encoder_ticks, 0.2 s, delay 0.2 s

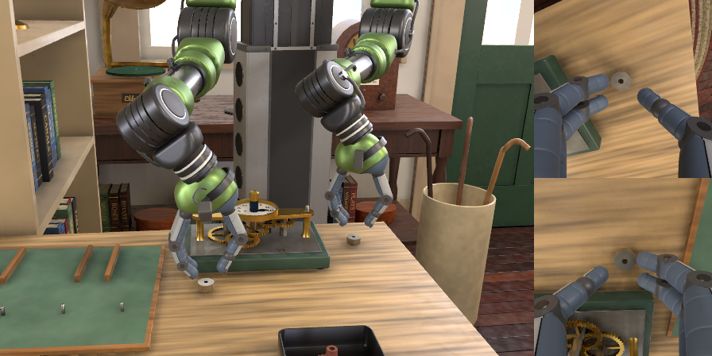R joints 27 17 66 38 -94 71, 519 -374 45, 0 0 -100, -18 -98 0, 28, tips 0 -23 146, 12 22 147, -12 22 147. L joints -48 16 67 -39 -93 -77, 443 -80 55, 0 0 -100, 60 80 0, 28, tips 0 23 146, 12 -22 147, -12 -22 147. Torso joints 817. Base. Camera 1266 -558 441, -89 33 -32, 34 94 2
2361,2236,2795,2479,973,2861,28,0,-23,146,12,22,147,-12,22,147,1501,2234,2816,1604,993,1170,28,0,23,146,12,-22,147,-12,-22,147,817,0,0,2048

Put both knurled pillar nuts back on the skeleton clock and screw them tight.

2361,2236,2796,2479,973,2862,28,0,-23,146,12,21,146,-12,21,146,1500,2237,2793,1604,1011,1184,28,0,23,146,12,-22,147,-12,-22,147,817,0,0,2048
